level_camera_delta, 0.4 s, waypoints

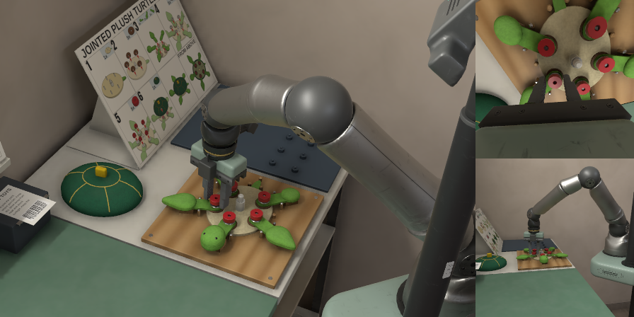R 24 1068 1258, 0 100 0, 77 0 -63, 33. Base. Camera 1104, 4 61 79, 100 -6 0

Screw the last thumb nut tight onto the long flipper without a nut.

R500500500500397500500 B500500500
